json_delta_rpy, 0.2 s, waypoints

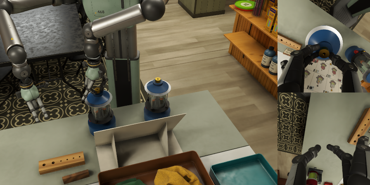R 532 -353 203, 0 0 -100, 75 66 0, 15, tips 0 -17 145, 23 96 135, 0 16 147, -23 103 129. L 453 -41 277, 0 0 -100, -71 70 0, 23, tips 0 22 145, 23 -19 147, 0 -19 147, -23 -101 131. Base. Camera 1528 268 1146, -77 -8 -63, -8 100 -2

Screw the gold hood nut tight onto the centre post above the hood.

{"right": {"position": {"x": 0.0, "y": -0.2, "z": 0.2}, "rotation": {"roll": -0.1, "pitch": 0.0, "yaw": 0.0}, "thumb": {"thumb_x": 0.0, "thumb_y": 0.1, "thumb_z": 0.1}, "index": {"index_x": 0.0, "index_y": 3.9, "index_z": -3.5}, "middle": {"middle_x": 0.0, "middle_y": 0.7, "middle_z": -0.2}, "ring": {"ring_x": 0.0, "ring_y": -0.4, "ring_z": 0.1}}, "left": {"position": {"x": -0.2, "y": 0.1, "z": 0.1}, "rotation": {"roll": 0.1, "pitch": -0.3, "yaw": -0.3}, "grip": 0.06, "thumb": {"thumb_x": 0.0, "thumb_y": -4.0, "thumb_z": 0.0}, "index": {"index_x": 0.0, "index_y": 3.6, "index_z": -0.2}, "middle": {"middle_x": 0.0, "middle_y": 3.4, "middle_z": -0.2}, "ring": {"ring_x": 0.0, "ring_y": -1.8, "ring_z": -1.7}}, "base": {"forward": 0.2, "left": -0.2, "turn_left": 0.0}}
